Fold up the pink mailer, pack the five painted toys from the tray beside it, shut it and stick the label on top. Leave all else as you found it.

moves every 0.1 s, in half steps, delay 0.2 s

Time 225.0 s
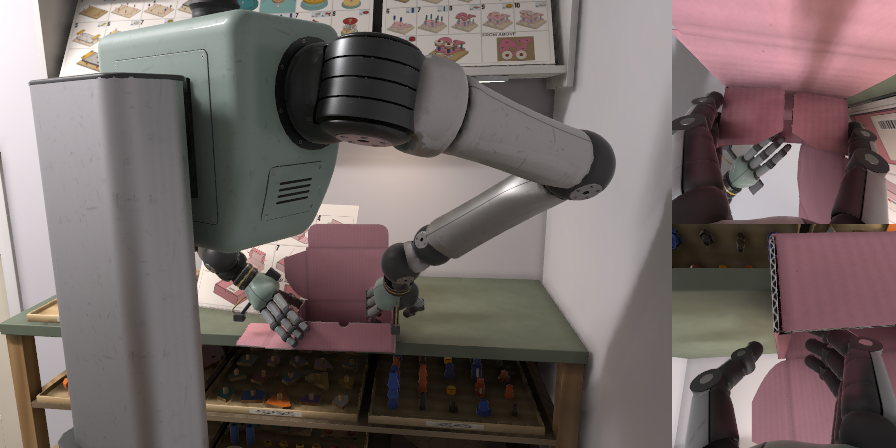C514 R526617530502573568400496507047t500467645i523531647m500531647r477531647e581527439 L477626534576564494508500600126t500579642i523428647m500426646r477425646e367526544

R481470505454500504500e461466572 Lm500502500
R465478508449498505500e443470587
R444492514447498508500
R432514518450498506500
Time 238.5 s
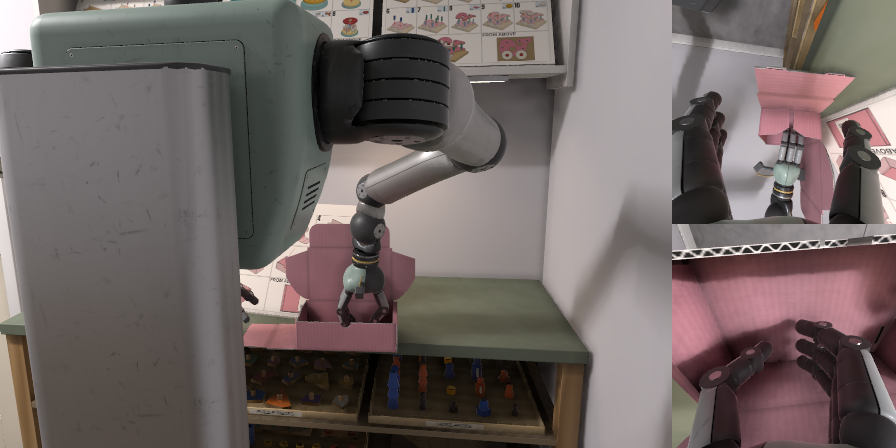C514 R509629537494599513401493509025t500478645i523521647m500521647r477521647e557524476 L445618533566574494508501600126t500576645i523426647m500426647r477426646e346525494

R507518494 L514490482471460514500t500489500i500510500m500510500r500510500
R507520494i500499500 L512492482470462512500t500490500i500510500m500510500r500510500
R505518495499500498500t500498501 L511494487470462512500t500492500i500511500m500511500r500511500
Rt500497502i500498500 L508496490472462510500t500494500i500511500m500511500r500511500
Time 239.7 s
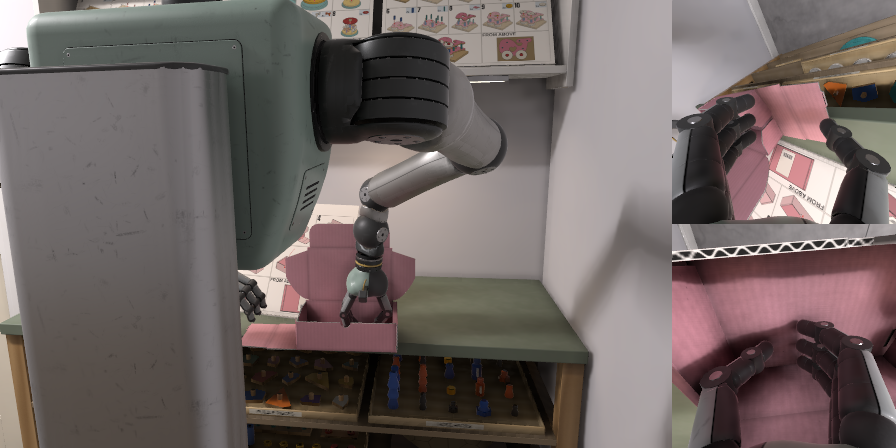C514 R511631536494599513401493509024t500479644i523522647m500521647r477521647e557525476 L445618527561580503428553545068t500546645i523461647m500461647r477461647e343529489

Rt500494503i500496500 L492526500482464495500t500489499i500508499m500508499r500508499
L498548499491480496500t500498500i500500499m500500499r500501500
L508564498498494501500t500495500i500501500m500501500r500501500
Rt500493503i500495500 L524546496t500501500i500496500m500496500r500497500
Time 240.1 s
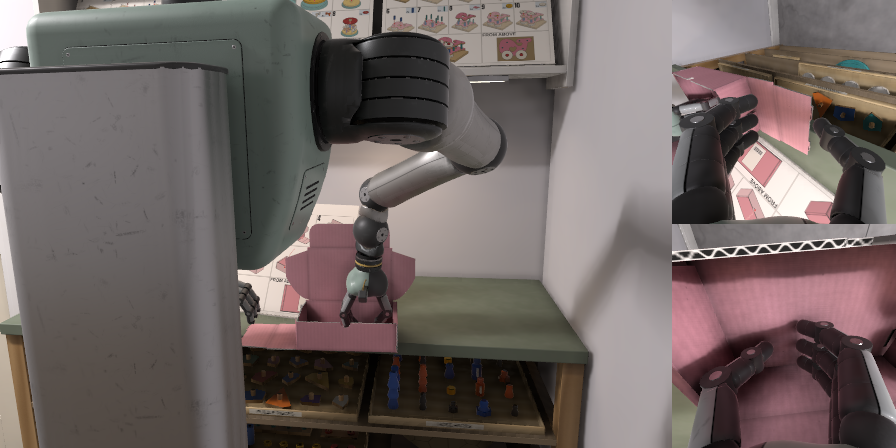C514 R511631536494599513401493509024t500479644i523522647m500521647r477521647e556525476 L442624527562578507422560519056t500540645i523466647m500466647r477466646e341533486

L538516496t500501500m500498500
Rt500493502 L543500497t500501500i500498500r500498500
Rt500493502 L540492495
L539460498501500502500e513486519
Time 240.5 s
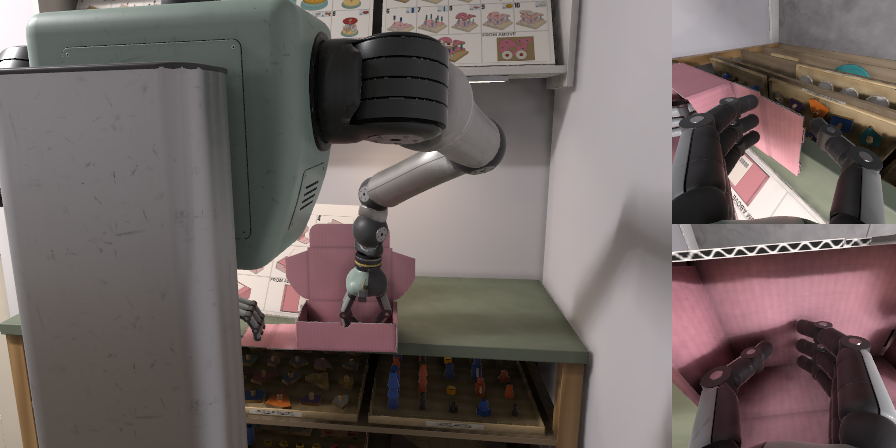C514 R511631536495599513401493509025t500478645i523521647m500521647r477521647e556525476 L449631526562578508422560518058t500539645i523463646m500463646r477464646e346538488

Rt500493502 L538426502501500504500t500499500
Rt500493502i500496499 L545416506500498508500
L556420510501498510500
Rt500493502 L570428512501498512500
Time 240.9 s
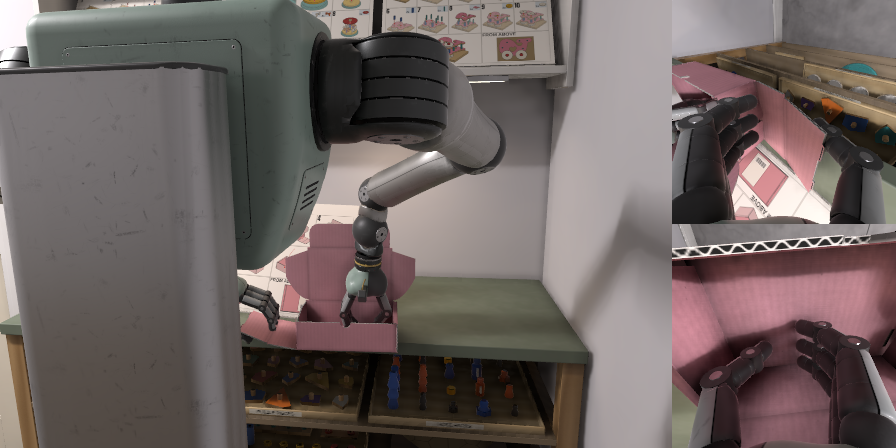C514 R511631536495599513401493509025t500478645i523521647m500521647r477521647e556525476 L457619526559580508420557518058t500539645i523463646m500463646r477464646e349534493

Rt500492502 L577440510500498515500
Ri500498500 L586448510500498516500e595474559
L591462508501498518500t500498500e611474557
Ri500499500 L590482505503498518500e616484545
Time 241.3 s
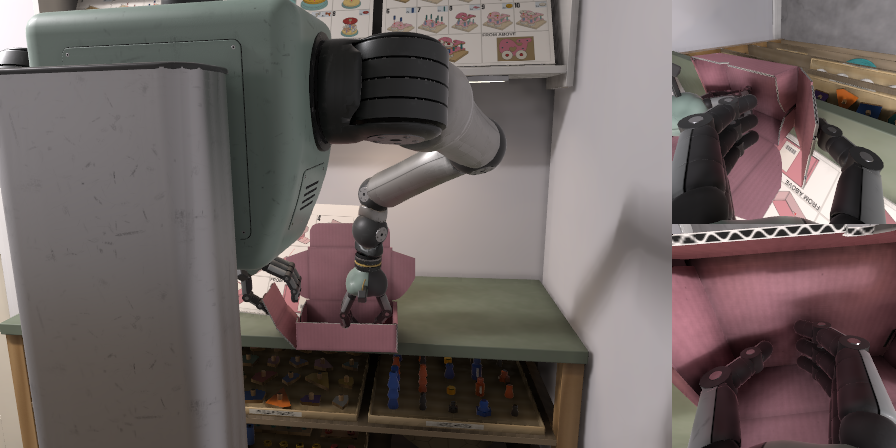C514 R511631536495599513401494509025t500478645i523519646m500521647r477521647e556525476 L470607528552585510415550517059t500540645i523463646m500463646r477464646e365529504

L575492500502498516500e604488532
Rt500491503 L514492505499498513500
Ri500499500 L449484510498498509500
Ri500499500 L411482514t500497499
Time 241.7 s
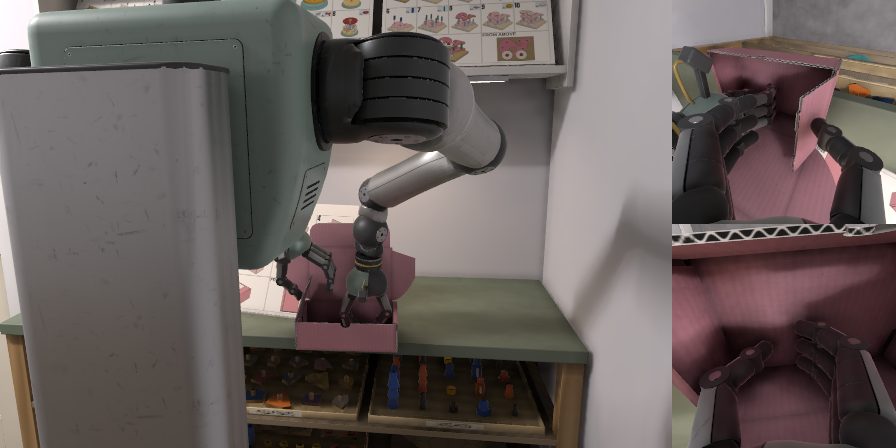C514 R511631536494599513401493509025t500478644i523520646m500521647r477521647e556525476 L486603529541590511409539516059t500540645i523463646m500463646r477464646e383526511

L400484515
Rt500490503 L401492516
L403500518499502498500t500501500e414484465
Rt500490503i500500501 L404508520500502494500
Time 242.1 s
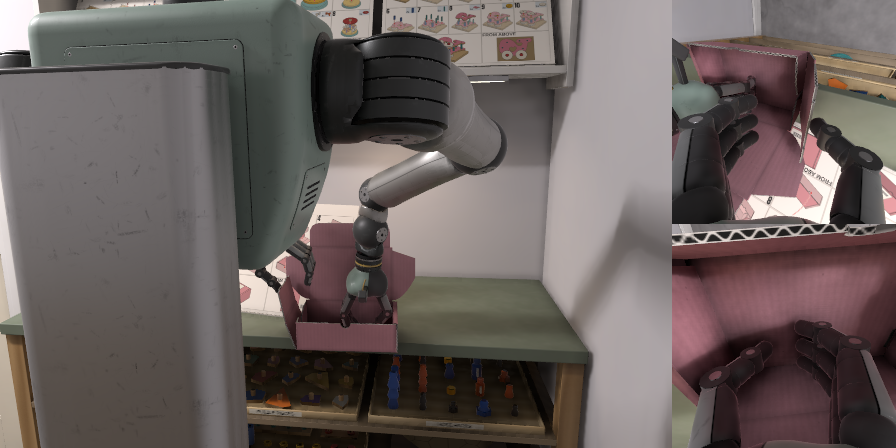C514 R511631536495599513401494509025t500478644i523520646m500521647r477521647e556525476 L464600533539591511408537515056t500537644i523463646m500463646r477464646e366523506

L406518521501502489500
Rt500489504 L412536518501502489500
Ri500501501 L425548512499500490500
Rt500489503 L456534506
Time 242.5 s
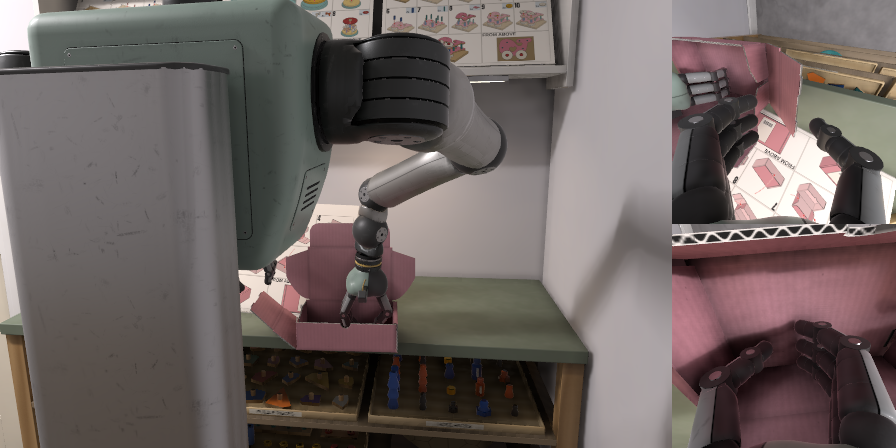C514 R511631536495599513401494509025t500478644i523520646m500521647r477521647e556525476 L445603537544589511411542517057t500538645i523463646m500463646r477464646e347522495

hold
L504500501
Rt500490503i500502501 L504500499
Ri500503501 L504506499500500500500
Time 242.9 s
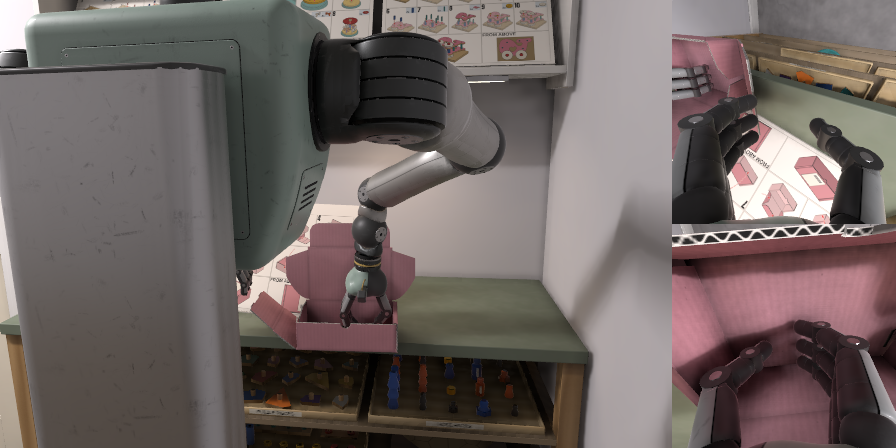C514 R511631536495599513401494509025t500478645i523519647m500521647r477521647e556525476 L437608538548587511413546516057t500538645i523463646m500463646r477464646e343524491

L512532497499502498500
L526556497500502494500
L547550498499502482500
L563528495497506468500
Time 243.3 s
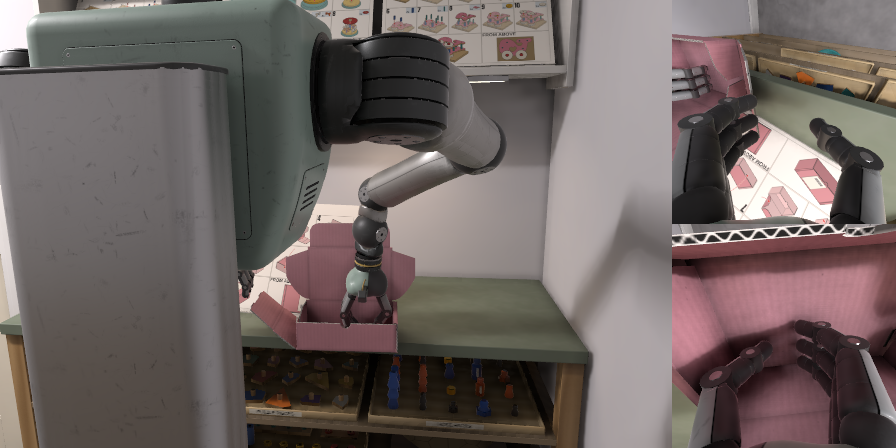C514 R511631536495599513401494509025t500478645i523520647m500521647r477521647e556525476 L440615538550586510414548517057t500538645i523463646m500463646r477464646e345527492

Ri500504501 L567514496497508457500
R507520494 L565508495496508454500e512540491
Rt500489503 L568506492498506461500e522538498
L575506486498504471500e532538504
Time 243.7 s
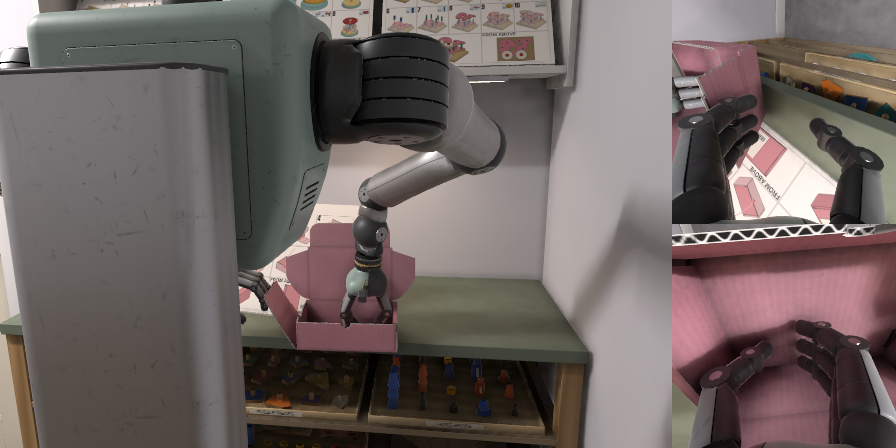C514 R511631536495599513401494509025t500479645i523520646m500521647r477521647e556525476 L454619537573569504432571519057t500538645i523463646m500463646r477464646e348536491

L578500481500502484500
Ri500504501 L573494480r500499500
L562488485
Rt500490502 L554484492501500502500
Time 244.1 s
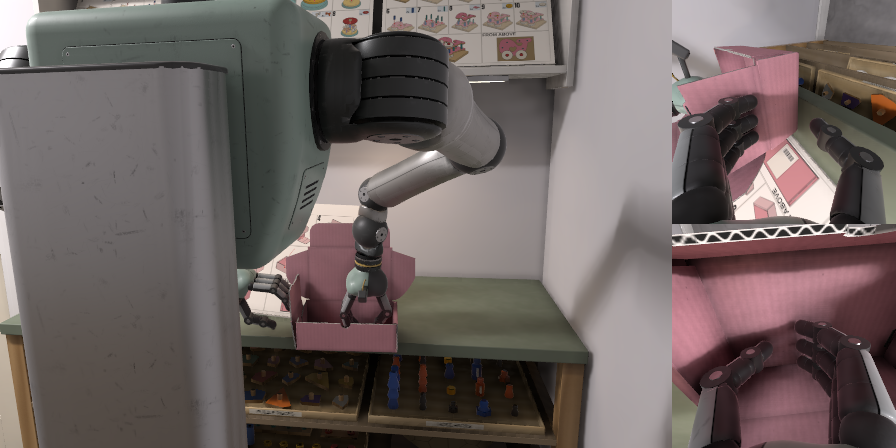C514 R511631536495599513401494509025t500478645i523520646m500521647r477521647e556525476 L468619534582558502443580520057t500538645i523465646m500463646r477464646e355543492

Ri500504501 L536490496i500491502
L516498498i500492502
Rt500493502
Rt500494502 Li500496501
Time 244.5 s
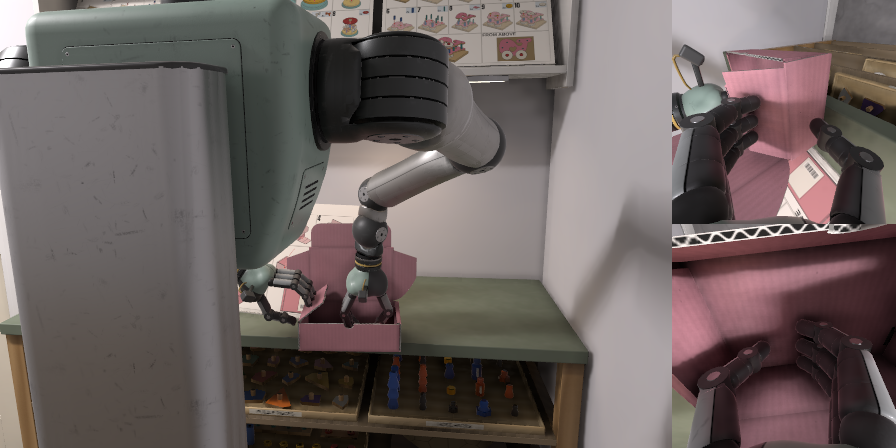C514 R511631536495599513401494509027t500476645i523522646m500521647r477521647e556525476 L476617533581558502443580520057t500538645i523464646m500463646r477463646e358544494

Ri500502501
hold
Rt500495502 L504500499501498502500t500499500i500499500m500501500r500501500
L506498498501496512500t500496500i500504500m500504500r500504500
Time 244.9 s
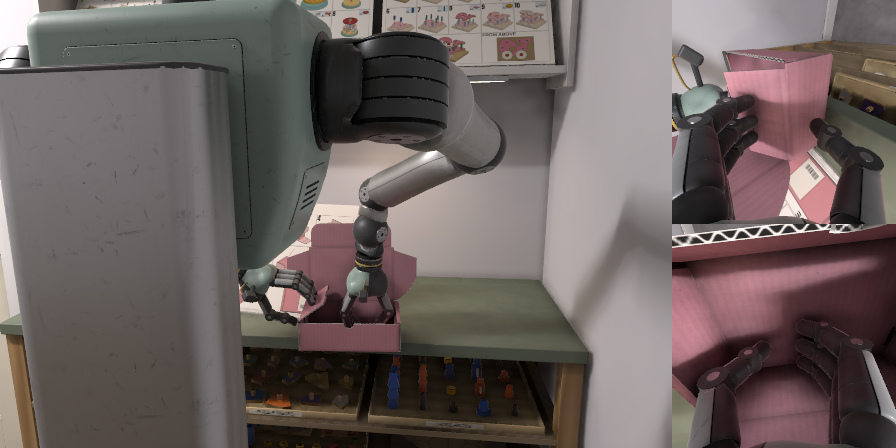C514 R511631536495599513401494509027t500476645i523522646m500521647r477521647e556525476 L476617533581558502443580520057t500538645i523460647m500463646r477463646e358543494

Rt500496502i500501501 L508496500501496527500t500492500i500508499m500508500r500508500
L511498501503494541500t500489500i500512500m500510500r500510500
Rt500497502 L511504501505492548500t500489500i500512500m500510500r500511500
L509508504508490552500t500495500i500512500m500505500r500505500e571466549
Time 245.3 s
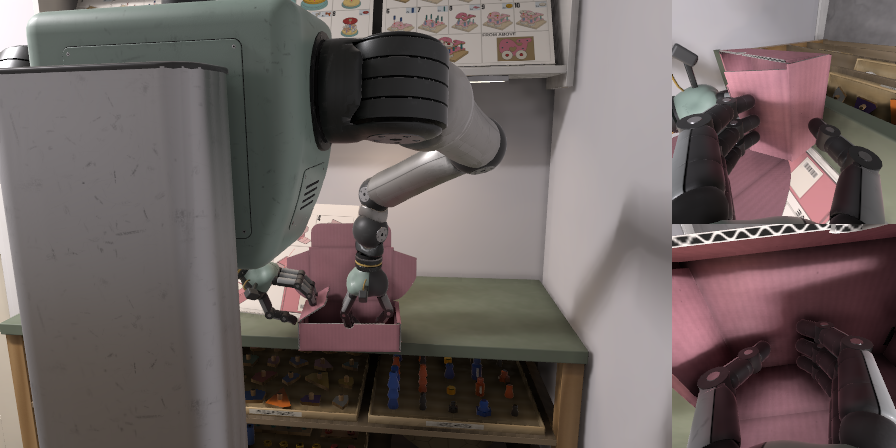C514 R511631536495599513401494509027t500476645i523522646m500521647r477521647e556525476 L477616533573568504433571519048t500534645i523463647m500468646r477468646e362540498

L507508504512490553500t500496500i500507500m500504500r500504500e586466549
Rt500497502i500500501 L508506506519488549500t500494499i500504499m500503500r500503500e592474539
L508506506526486543500t500495499i500502499r500502500
Rt500497502i500499501 L508504506534482534500
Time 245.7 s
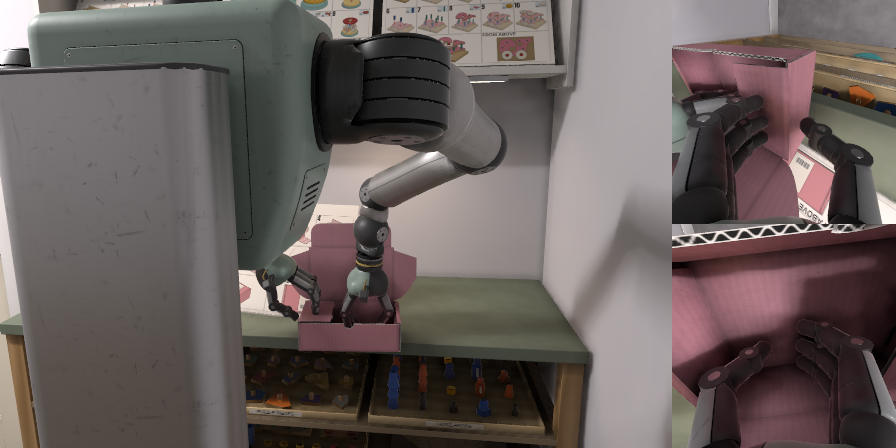C514 R512631536495599513401494509026t500477645i523523647m500521647r477521647e556525476 L478618533543589515410541517033t500526645i523471647m500476646r477476646e378534507

L506506507540482526500
Rt500497502i500498501 L504506507545484521500
Ri500498500 L502506508548486518500
Ri500497500 L502506506550490517500e573526493
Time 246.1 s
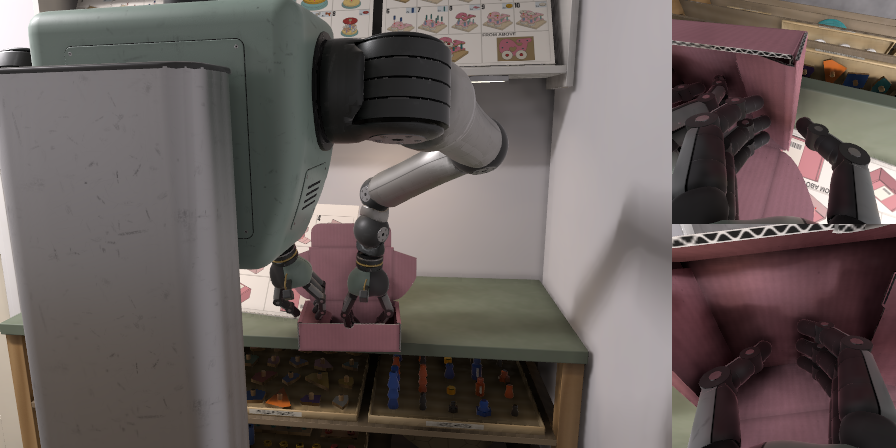C514 R512631536495599513401494509026t500477645i523523647m500521647r477521647e556525476 L479619536520588543402516513027t500522644i523470646m500478646r477477646e394534510

L502508506550496516500
L502506501534498510500
L500504500514498505500
Ri500496500
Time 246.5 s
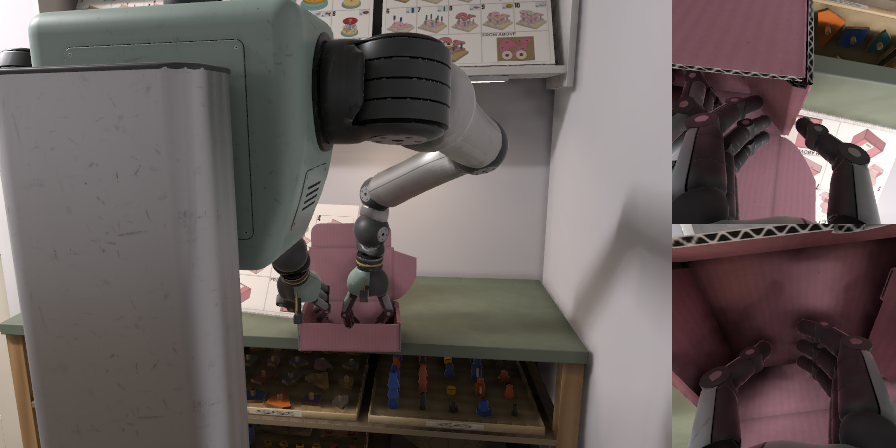C514 R512631536495599513401494509026t500477645i523523647m500521647r477521647e556525476 L480619537508569572401501510027t500522644i523470646m500478646r477477646e406540507

Rt500498501i500496499
L496502501
Ri500495499
hold
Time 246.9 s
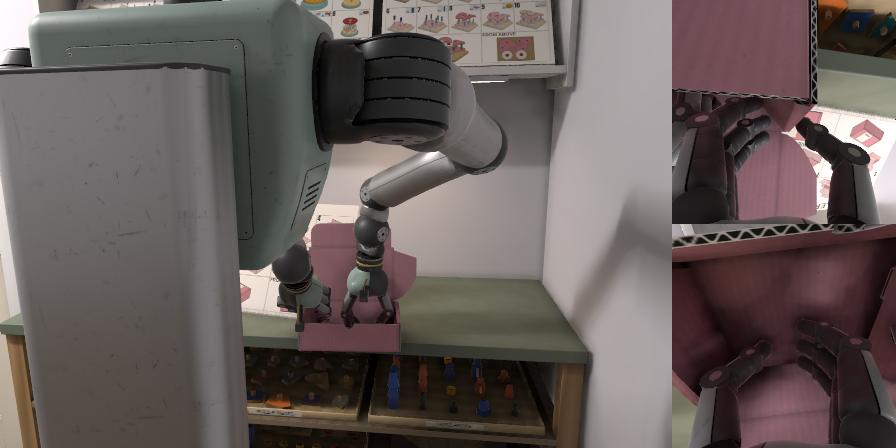C514 R512631536495599513401494509026t500477645i523522647m500521647r477521647e556525476 L480619537507567574400500510027t500522644i523470646m500478646r477477646e407541507

L496504501
L496506501
L497506503t500497500i500505500m500502500r500502500
hold
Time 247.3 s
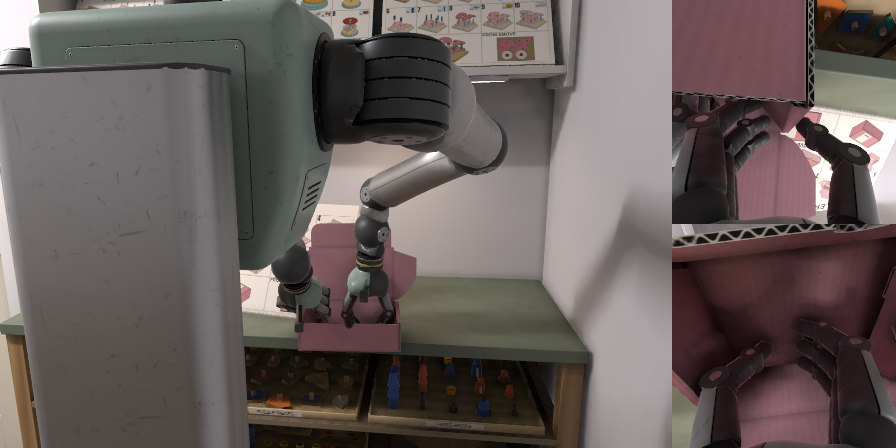C514 R512631536495599513401494509025t500478645i523521647m500521647r477521647e556525476 L479620537507567574400500509027t500522644i523470646m500478646r477477646e406541507

L496502501r500502500
L494500502t500498500i500505500m500502500r500502500
L494498502t500498500r500502500
Li500506500m500502500r500502500
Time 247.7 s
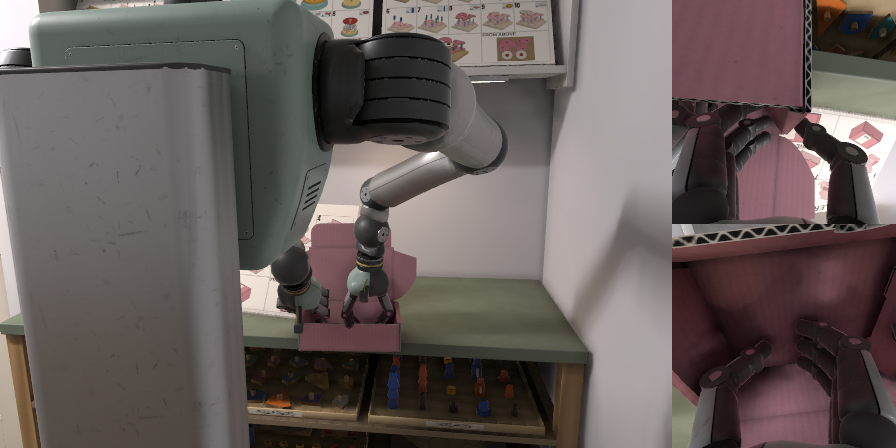C514 R512631536495599513401494509025t500478645i523521647m500521647r477521647e556525476 L479620538507567574400500509021t500519644i523470647m500480646r477480646e406540507

L496498501t500498500i500507499r500502500
L496496501i500508499m500502500r500502500
Lt500498500
Lm500502500r500502500
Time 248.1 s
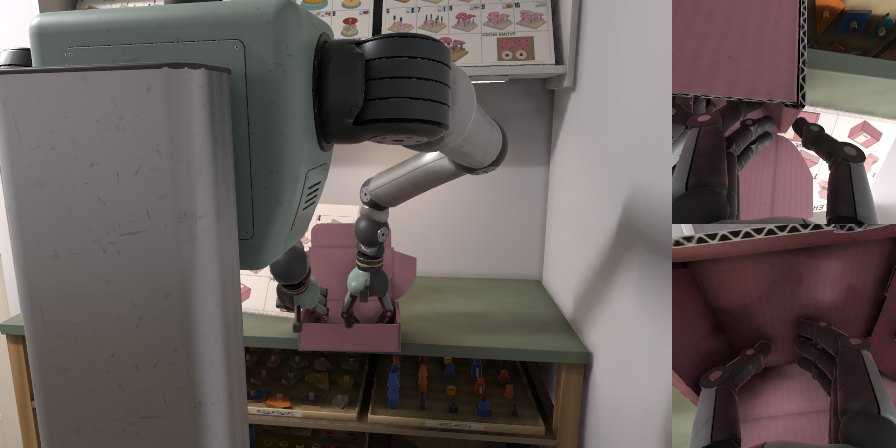C514 R512631536495599513401494509025t500478645i523521647m500521647r477521647e556525476 L478619538507567574400500509018t500517644i523470647m500482646r477482646e405540507

Li500508499
hold
hold
hold
hold
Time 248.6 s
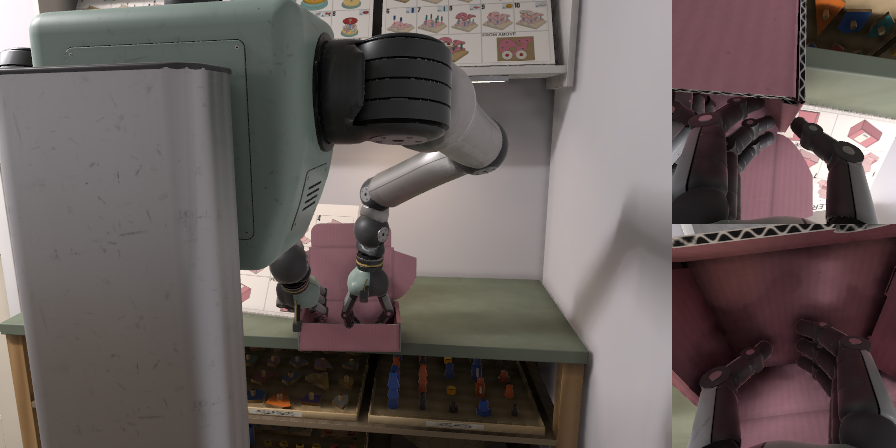C514 R512631536495599513401494509025t500478645i523521647m500521647r477521647e556525476 L478619538507567574400500509016t500516644i523471647m500482646r477483646e405540507

hold
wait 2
L498508501
L498514501
L499518502t500499499
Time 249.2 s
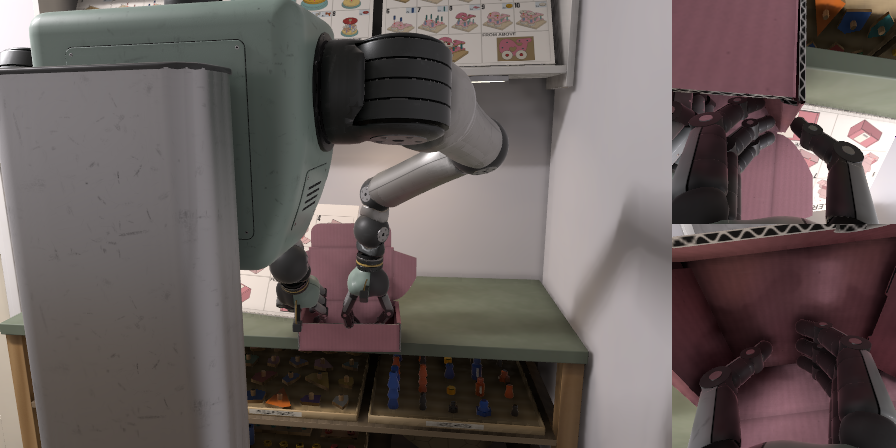C514 R512631536495599513401494509025t500478645i523521647m500521647r477521647e556525476 L478619538507567574400500509016t500516644i523472647m500483646r477483646e405540507

Rt500497501 L499520502t500497499i500506499m500503499r500502499
L499520502t500496499i500506499m500504499r500503499
L496518501t500496499m500505499
L496512501t500496499i500506499
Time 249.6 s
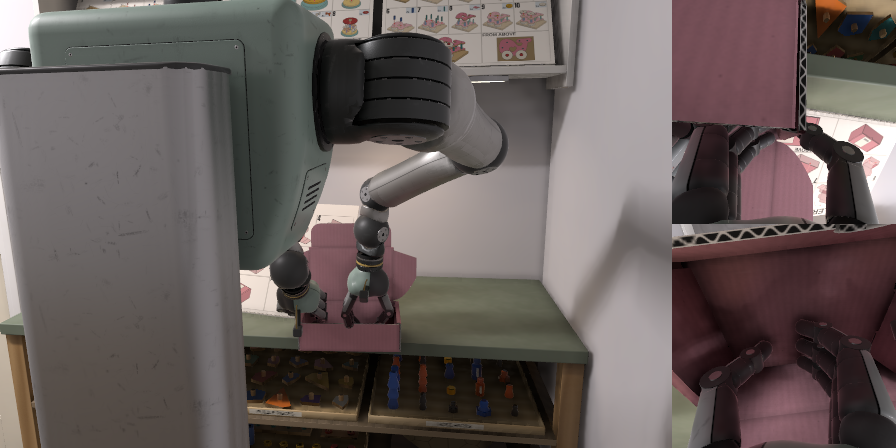C514 R512631536495599513401494509026t500478645i523521647m500521647r477521647e556525476 L479623539507567574400500509015t500515643i523476647m500482646r477484646e407540507

Lt500495499i500507499m500506499r500502500
Lt500495498i500507498m500506498
Lt500494498i500508498m500507498r500502499
Lt500493497r500502499
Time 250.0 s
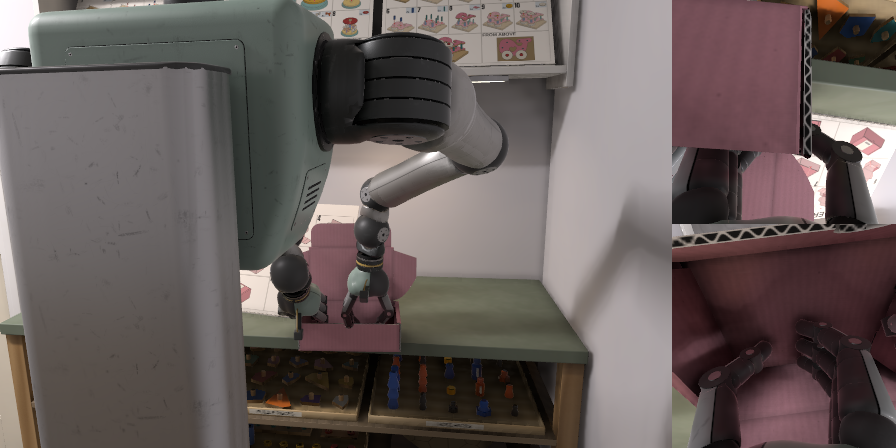C514 R512631536495599513401494509026t500477645i523521646m500521647r477521647e556525476 L479624539507567574400501509013t500513643i523476646m500482646r477487645e407539508

Lm500508498r500502499
Lt500492497i500509498
Rt500498502 Lt500491496r500502499
Lt500490496i500510498m500509497r500503499
hold
Lt500489495i500511497m500510497
L494506500
L496502499t500487494i500512497m500511497r500504499
L496500499
Rt500497502 L496498499
L496494499t500485493i500513497m500512496r500505498
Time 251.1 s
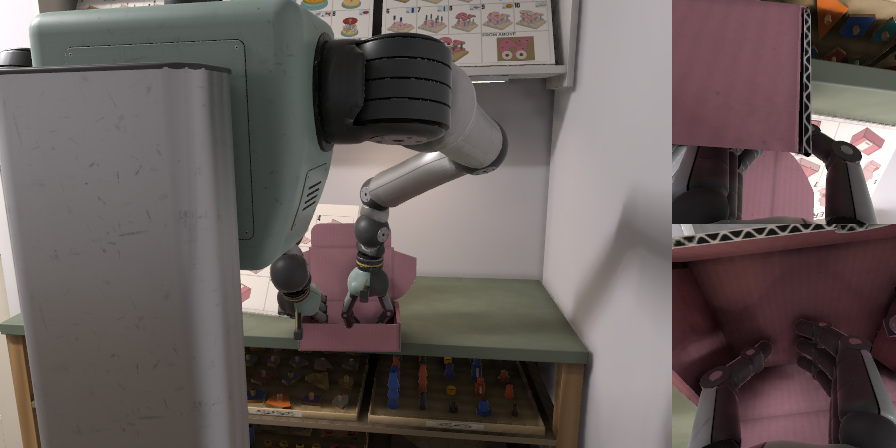C514 R512631536495599513401494509025t500478645i523521646m500521647r477521647e556525476 L479624539507567574400501509013t500513643i523476646m500483646r477488645e406539508

L496492499t500484492i500515496m500514495r500507497e505492503
Rt500496502i500498500 Lt500483492m500515495e505492503
Li500516495
Lt500482491i500516495m500515495r500507498
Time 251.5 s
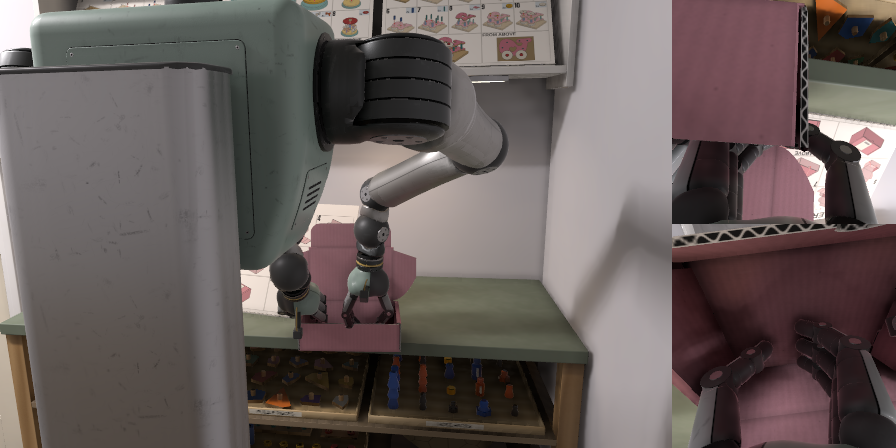C514 R512631536495599513401494509025t500478645i523520646m500521647r477521647e557525476 L479623538507567574400500509012t500512643i523476647m500483646r477488645e407539508

Lt500481490i500517495m500516494r500508497
hold
Lt500480489i500518494m500517493
hold
Lt500479488i500519494m500518493r500509496
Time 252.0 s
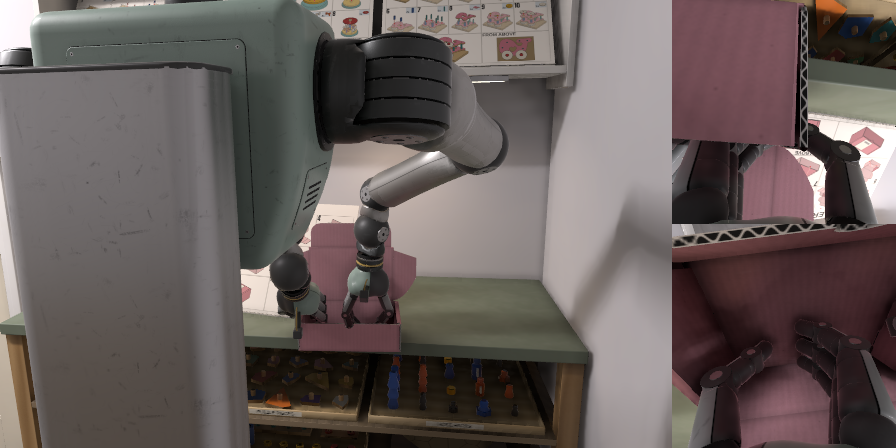C514 R512631536495599513401494509025t500478645i523520646m500521647r477521647e556525476 L479623538507567574400500509012t500512643i523477647m500483647r477488645e407539508

Rt500495502
Ri500499501 Lt500478487r500510496
hold
L496494501498500501500
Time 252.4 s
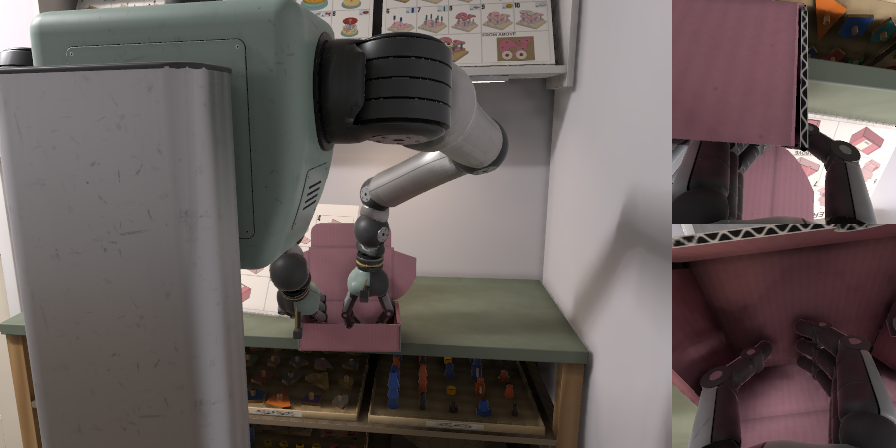C514 R512631536495599513401494509025t500478645i523520646m500521647r477521647e556525476 L479623538507567574400500509011t500512643i523477647m500483646r477489645e407539508

L496498501485502500500
Rt500495501 L497504503469504500500
Ri500501500 L498510501458506499500
Ri500501500 L498516501456506499500
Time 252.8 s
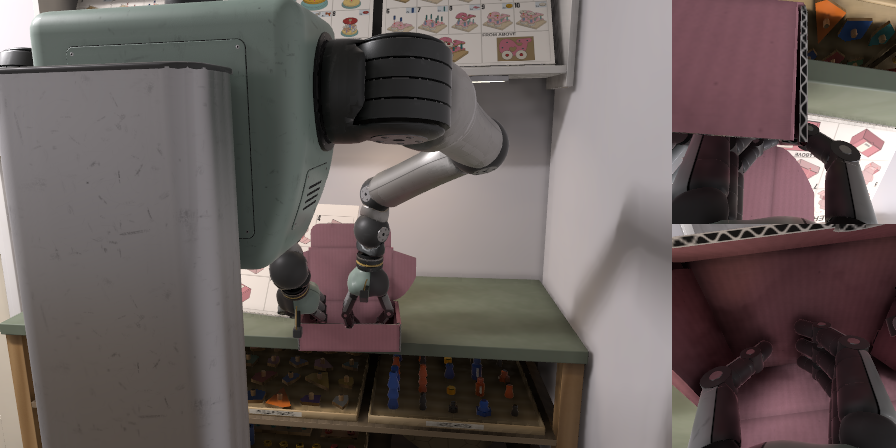C514 R512631536495599513401494509025t500478645i523520647m500521647r477521647e556525476 L479624538508573568401502510011t500512643i523477647m500483646r477489644e404536509

L498522499454506498500
Ri500502501 L497526497453506496500
L497532497453506496500
L497538497454506498500
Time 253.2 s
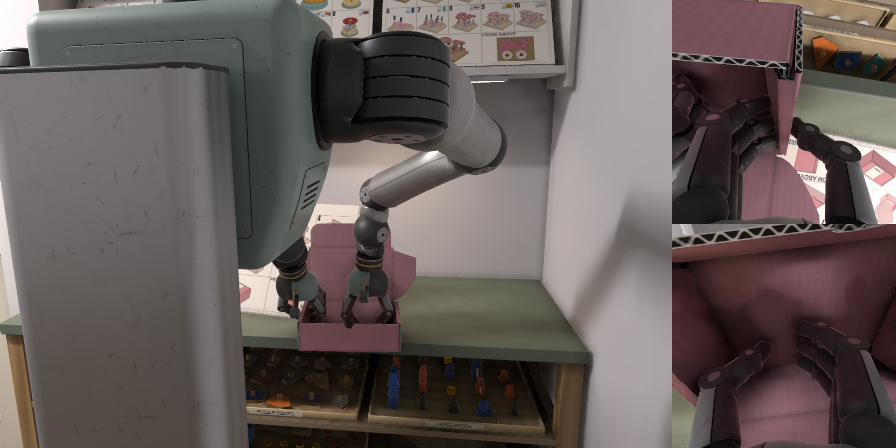C514 R512631536495599513401494509026t500477644i523519646m500521647r477521647e556525476 L479624539512589544401508512011t500512642i523479647m500484646r477487644e398533510

Rt500497502i500503501 L496538493468504498500
L497536490
Ri500504501 L497536490491502505500
hold
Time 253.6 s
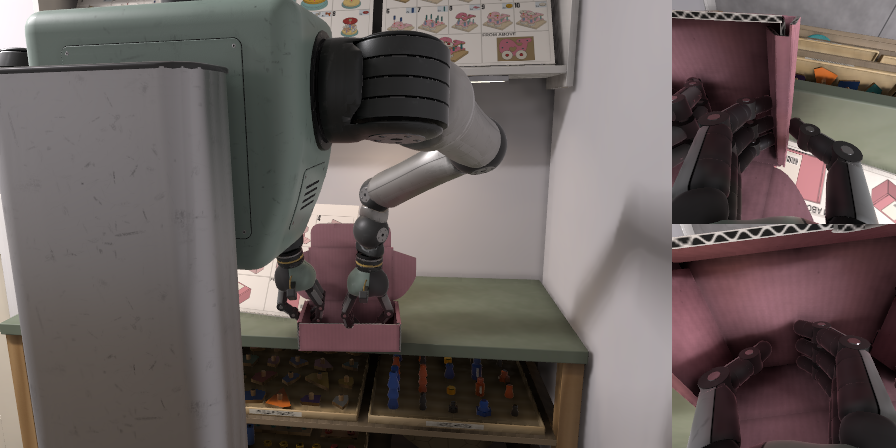C514 R512631536495599513401494509026t500477644i523519646m500521647r477521647e556525476 L478625539517596522402515512011t500512641i523480647m500483646r477485645e397532511

hold
Ri500504502 L497532490
L497530490
L497528490
L497524488e510504499
L497522490e508502500
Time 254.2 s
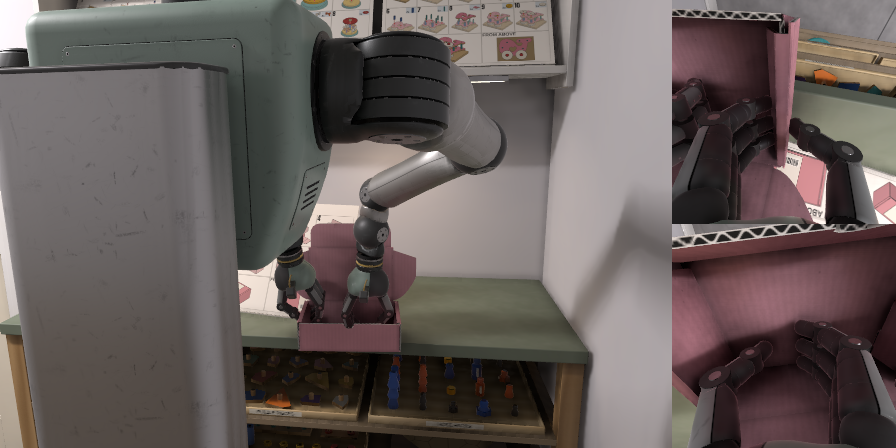C514 R512631536495599513401494509025t500478644i523520646m500521647r477521647e556525476 L478625539516596521402514512011t500512641i523480647m500483646r477485645e398532511

Ri500505502 L497520490
Rt500496503 L497518488
L497516490
L497514490
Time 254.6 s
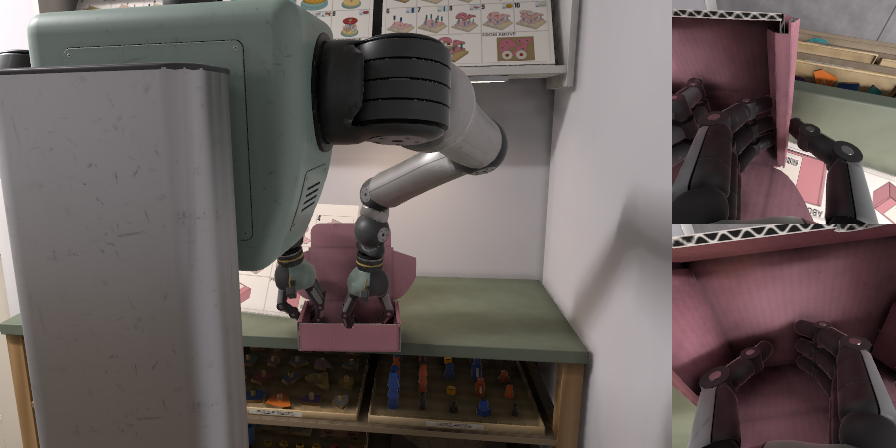C514 R512631536495599513401494509025t500478644i523520646m500521647r477521647e556525476 L478625539516596521402514512011t500512641i523480647m500483646r477485645e398531511

Rt500495502
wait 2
Rt500494502 L499512490t500488495i500507497m500509497r500507498
L503508489497500503500t500501500i500501500m500501500r500501500
L506506490497500505500i500499500m500499500r500499500
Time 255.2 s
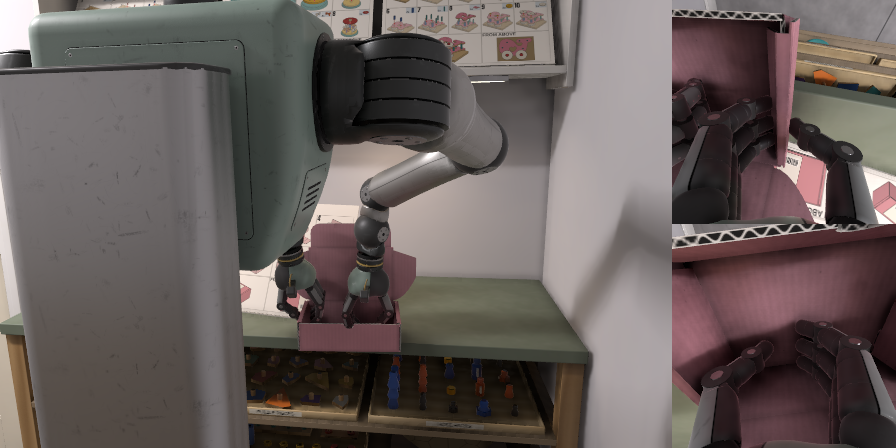C514 R512631536495599513401494509024t500479645i523521647m500521647r477521647e557525476 L478624539516597521402514512012t500512642i523480647m500483646r477485645e398531511

L508504492
L511504493497500505500t500499500i500499500m500499500r500499500
L513506494496500507500t500499500i500499500m500499500r500499500
L511518493496500507500t500499499i500499500
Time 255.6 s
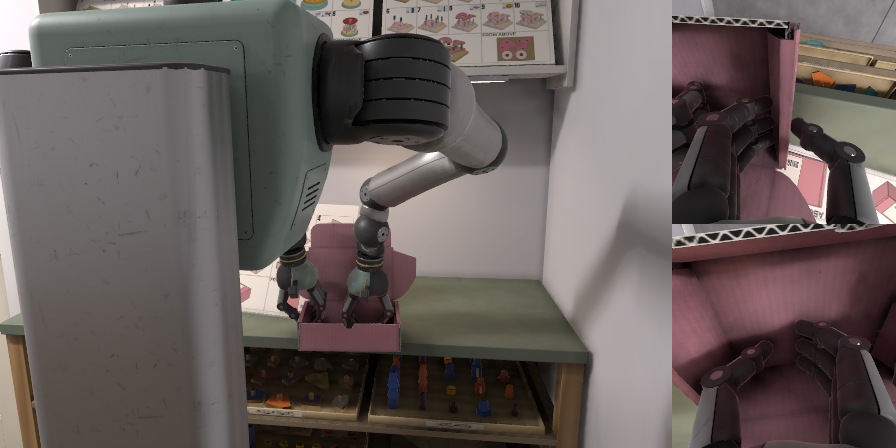C514 R512631536495599513401494509025t500478645i523520647m500521647r477521647e557525476 L479625538512597519401510511018t500516643i523479647m500481646r477483645e401531511

Rt500494501i500505502 L507528494495500505500i500499500
L505522497t500496498
Ri500506502 L503512497498500501500t500495498
L503506497t500494498
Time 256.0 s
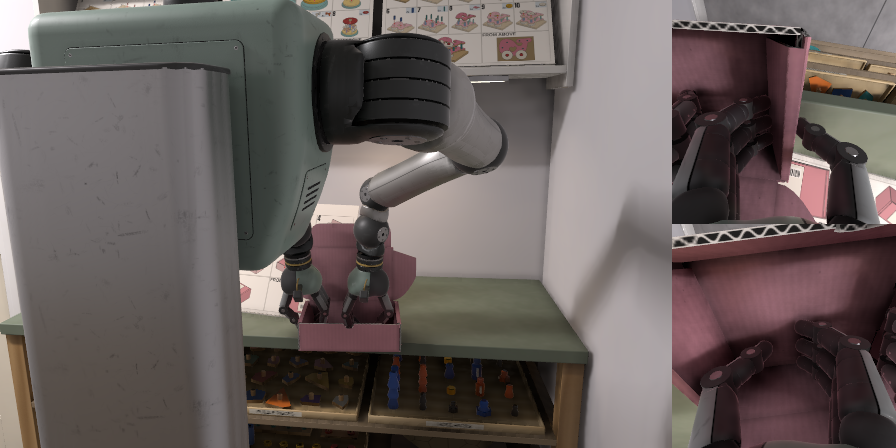C514 R512631536495599513401494509025t500478645i523520646m500521647r477521647e557525476 L480628538509598517401507511022t500518643i523477647m500479646r477481646e406532510

Lt500493498m500502499
Ri500507502 Lt500499501i500503499r500501500
L503504497t500490497i500509497m500508498r500506498
L501504498499502496500t500479491i500515495m500514496r500512496
Ri500507502 L499502498498502494500t500475488i500515496m500515496r500513496
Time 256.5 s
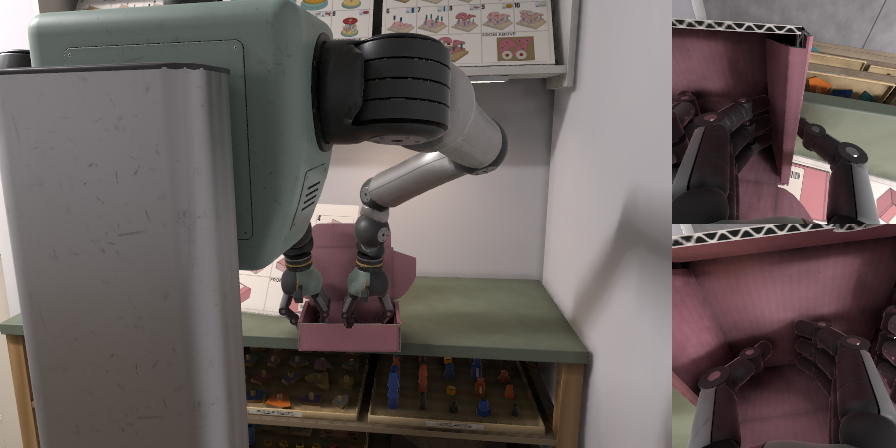C514 R512631536495599513401493509025t500478644i523520646m500521647r477521647e557525476 L480628538509598517401507511021t500519643i523478646m500480646r477482645e406532510

Ri500508502 L498500499t500475488i500514496r500512496
L499500498499500496500t500476488i500514496m500513496r500512496
L501498498498502494500t500477488m500513496r500512496
Rt500494503 L501496498498502494500r500512496
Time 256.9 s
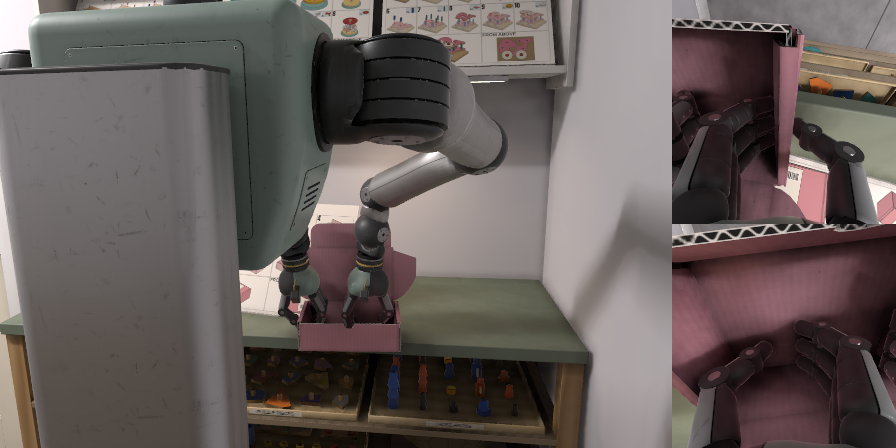C514 R512631536495599513401494509025t500478644i523520646m500521647r477521647e557525476 L479629538511598516401510511010t500513642i523484645m500485645r477486644e403533510

L503494497500502494500t500479489m500509497r500510497
L503492497500500494500i500507498m500509497
L502492499500500494500i500508498m500510497r500510497
L502492499t500479489i500509497m500511496r500512496
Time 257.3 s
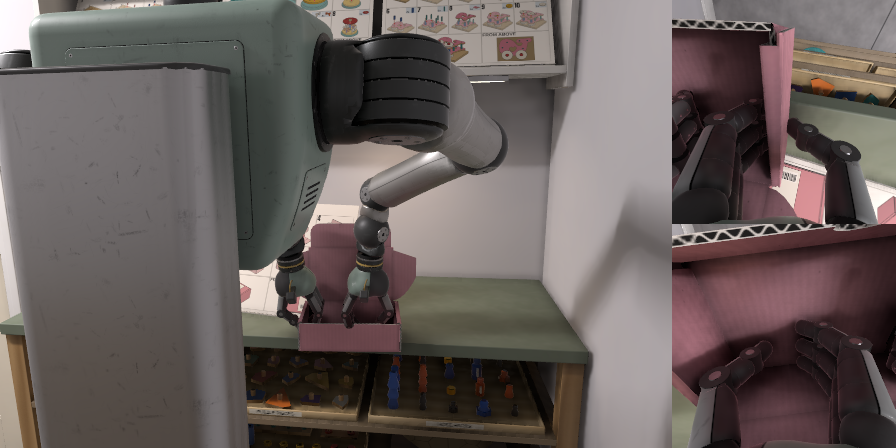C514 R512631536495599513401494509025t500478645i523521646m500521647r477521647e557525476 L478629538516597516402514512004t500510641i523488645m500488645r477489644e399533510

L502492499499502496500
Ri500507503
L502494499499500498500
Lt500478487i500510496m500512495r500513494
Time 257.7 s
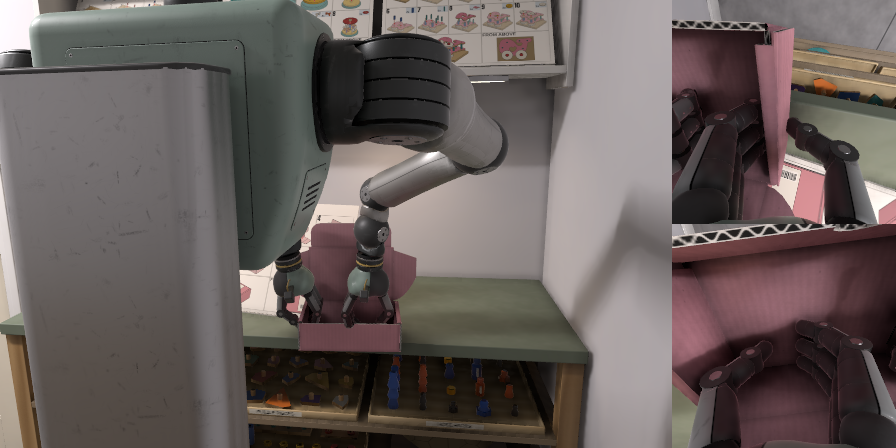C514 R512631536495599513401494509025t500478645i523521646m500521647r477521647e557525476 L478628538518597515402516513004t500510642i523488645m500488645r477489645e397533510

hold
hold
L502498499501498502500
L502504499502498506500
L502506499501498510500
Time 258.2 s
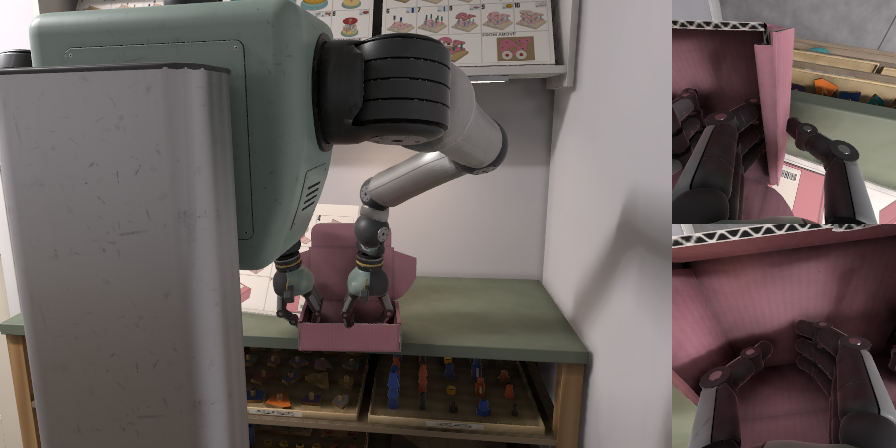C514 R512631536495599513401494509025t500478645i523521647m500521647r477521647e557525476 L478629538518597515402516512003t500510642i523488645m500489645r477489645e397533510

L501510498501498510500
Ri500508502 L502514499501498510500
L502518499501498510500
Rt500495502 L499522498501498510500
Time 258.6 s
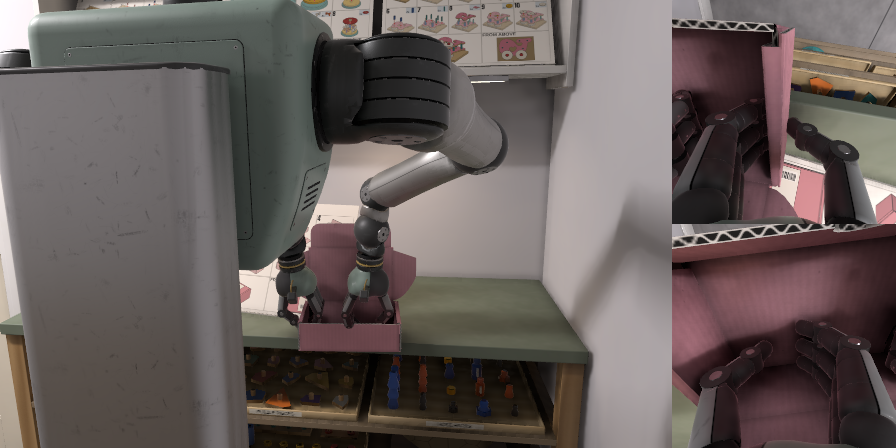C514 R512631536495599513401494509025t500478645i523521647m500521647r477521647e557525476 L478629538511598517401509511003t500510642i523488645m500489645r477489645e402533510

L499524498499498511500t500479488i500512495m500513495r500512495
Rt500495501 L500526500
hold
hold
